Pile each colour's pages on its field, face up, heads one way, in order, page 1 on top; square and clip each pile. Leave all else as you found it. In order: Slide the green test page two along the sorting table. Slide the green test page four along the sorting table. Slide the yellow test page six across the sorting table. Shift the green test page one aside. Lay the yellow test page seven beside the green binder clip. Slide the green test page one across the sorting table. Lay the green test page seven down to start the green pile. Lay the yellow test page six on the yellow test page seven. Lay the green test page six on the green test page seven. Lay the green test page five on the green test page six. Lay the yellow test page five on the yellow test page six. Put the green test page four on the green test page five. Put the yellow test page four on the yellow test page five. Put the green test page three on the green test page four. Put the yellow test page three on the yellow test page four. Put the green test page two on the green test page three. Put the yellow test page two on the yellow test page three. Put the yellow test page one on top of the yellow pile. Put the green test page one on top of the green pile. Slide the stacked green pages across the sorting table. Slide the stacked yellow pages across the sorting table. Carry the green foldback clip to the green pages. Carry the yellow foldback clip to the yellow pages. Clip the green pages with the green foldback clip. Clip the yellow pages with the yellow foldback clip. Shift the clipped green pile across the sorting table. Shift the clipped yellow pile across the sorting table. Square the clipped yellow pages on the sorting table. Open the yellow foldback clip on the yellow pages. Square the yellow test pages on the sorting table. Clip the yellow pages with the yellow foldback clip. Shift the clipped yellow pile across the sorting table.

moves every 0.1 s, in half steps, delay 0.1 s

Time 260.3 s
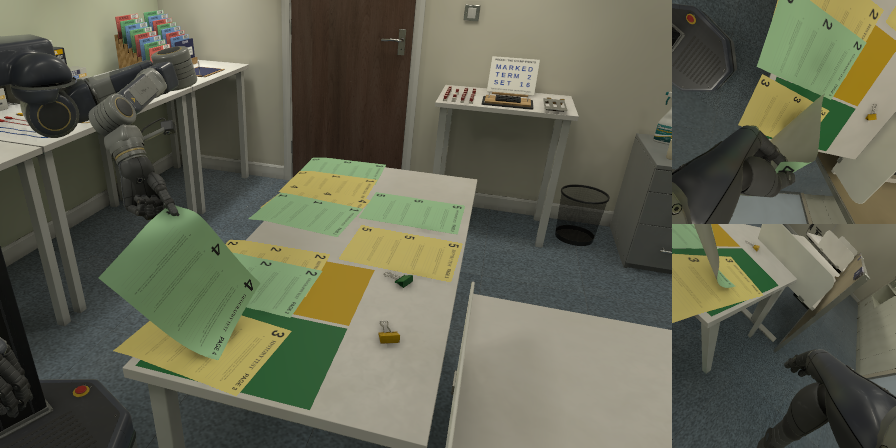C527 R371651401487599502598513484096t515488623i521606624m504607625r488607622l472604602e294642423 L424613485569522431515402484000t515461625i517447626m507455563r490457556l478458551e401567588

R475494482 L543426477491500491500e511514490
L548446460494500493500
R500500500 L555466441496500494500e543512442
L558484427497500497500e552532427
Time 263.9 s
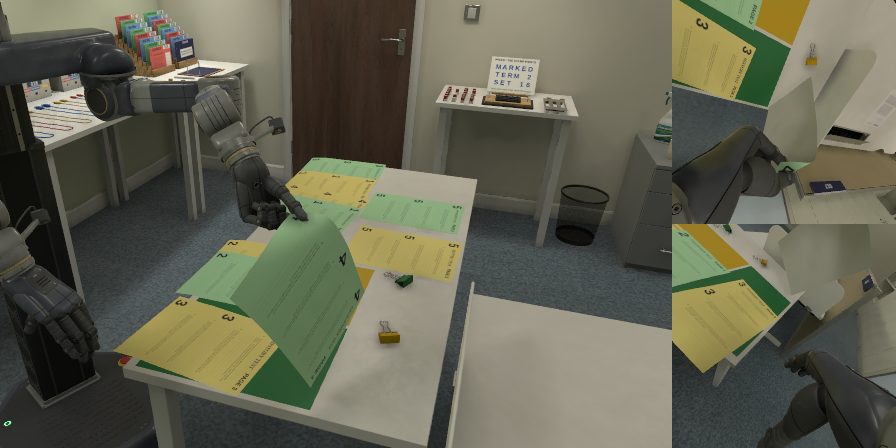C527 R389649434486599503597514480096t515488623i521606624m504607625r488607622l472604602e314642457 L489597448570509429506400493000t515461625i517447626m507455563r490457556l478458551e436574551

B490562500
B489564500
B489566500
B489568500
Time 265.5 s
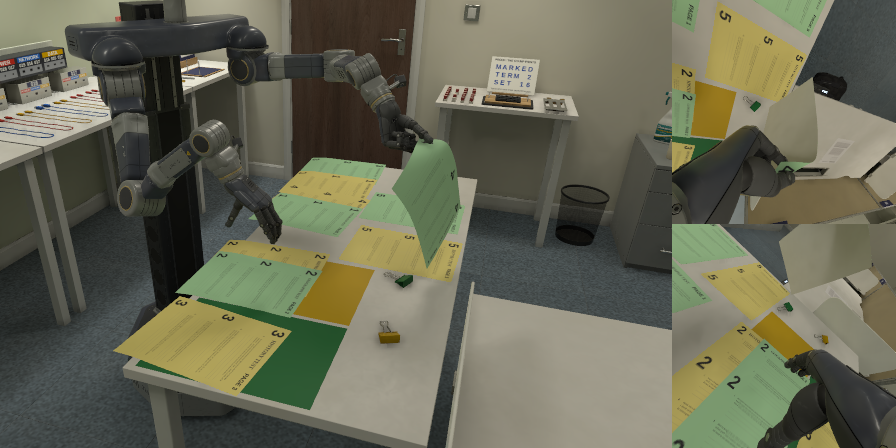C527 R455649538486599503597514480096t515488623i521606624m504607625r488607622l472604602e379642560 L555597552570509429506400493000t515461625i517447626m507455563r490457556l478458551e501574654

B491557500
B491554500
B492550500
B492546499
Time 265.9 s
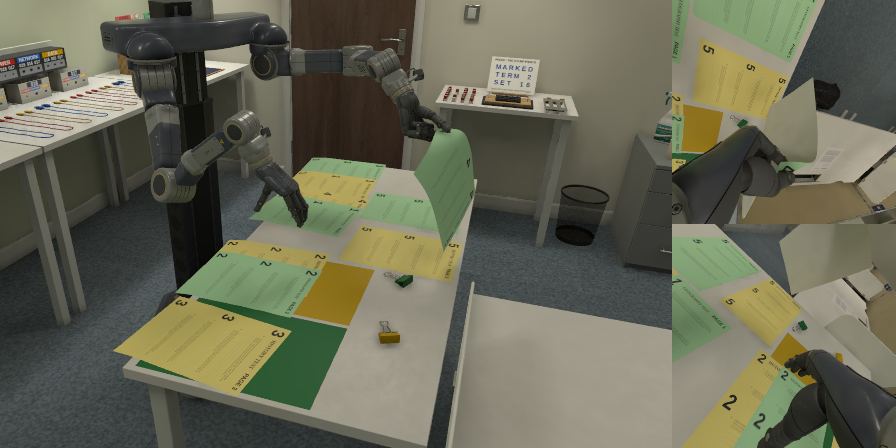C527 R469649560486599503597514480096t515488623i521606624m504607625r488607622l472604602e393642582 L569597573570509429506400493000t515461625i517447626m507455563r490457556l478458551e515574676

B493541500
B494537500
B495533500
B496528500
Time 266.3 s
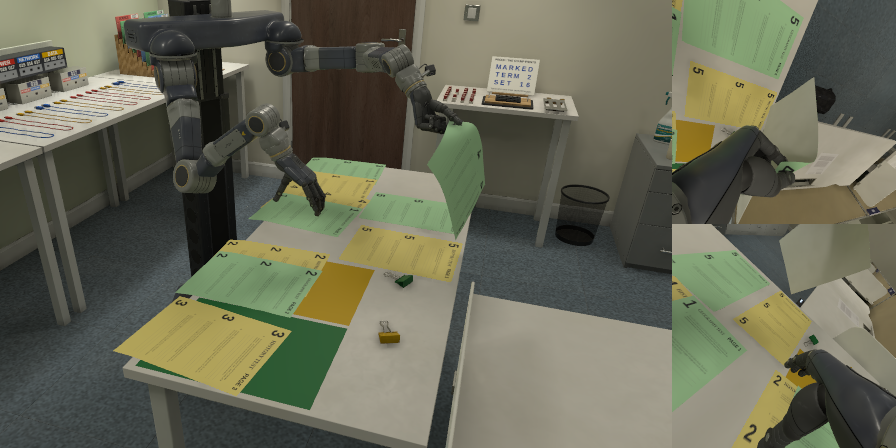C527 R478649575486599503597514480096t515488623i521606624m504607625r488607622l472604602e403642598 L579597589570509429506400493000t515461625i517447626m507455563r490457556l478458551e525574692

B496523500
B497518500
B498513500
B499508500
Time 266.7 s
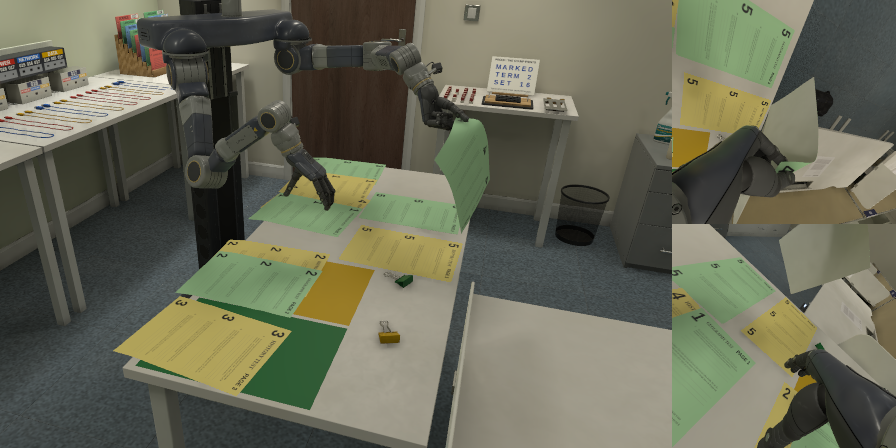C527 R484649583486599503597514480096t515488623i521606624m504607625r488607622l472604602e409642607 L584597597570509429506400493000t515461625i517447626m507455563r490457556l478458551e531574701

hold
hold
hold
hold
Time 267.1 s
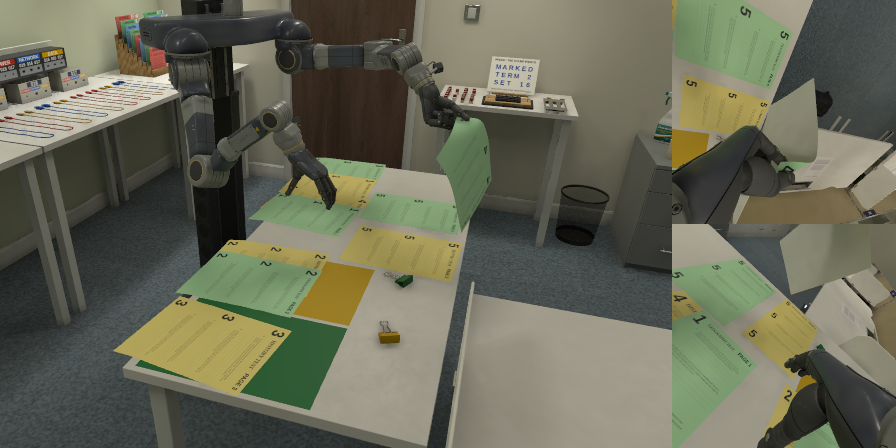C527 R484649584486599503597514480096t515488623i521606624m504607625r488607622l472604602e410642609 L585597597570509429506400493000t515461625i517447626m507455563r490457556l478458551e533574703

L489512530
L481526557
L478532569
L475532566499498502500
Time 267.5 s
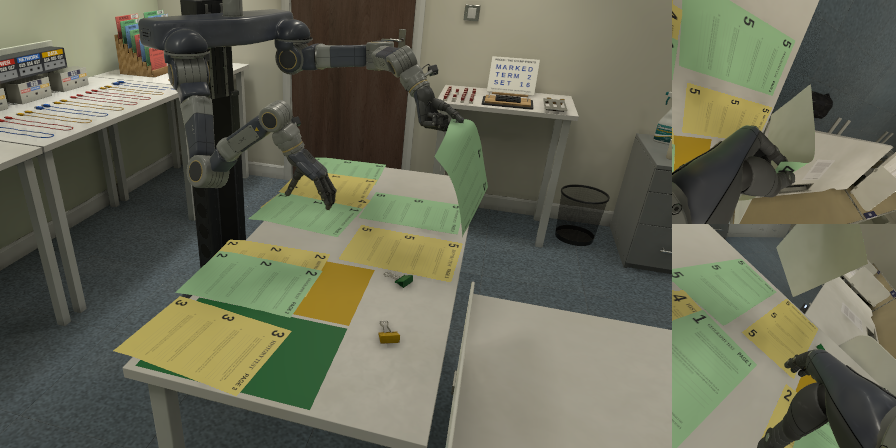C527 R484649584486599503597514480096t515488623i521606624m504607625r488607622l472604602e410642609 L582601605570509429506400493000t515461625i517447626m507455563r490457556l478458551e535576710

L471540561
L463550558503500503500e506514555
L457556558505500504500
L454556559505500504500
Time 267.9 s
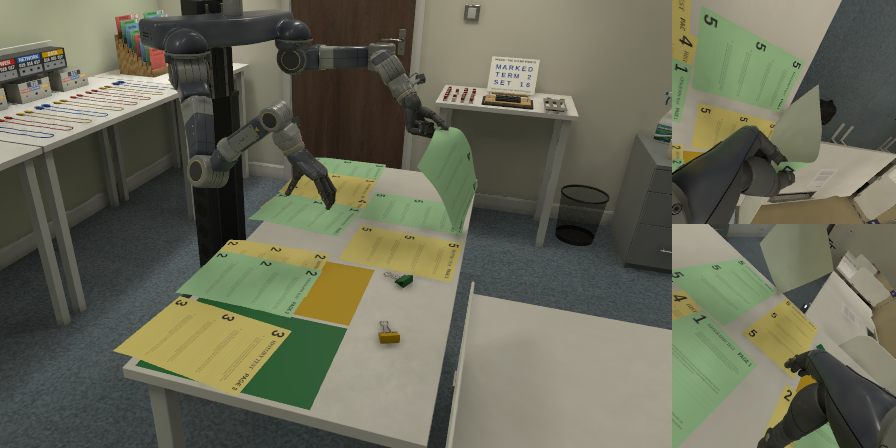C527 R484649584486599503597514480096t515488623i521606624m504607625r488607622l472604602e410642609 L575611619570511430508401492000t515461625i517447626m507455563r490457556l478458551e537579724

L453556558505500504500
L453556558506500507500
L452556560506500507500
L452554560507500505500
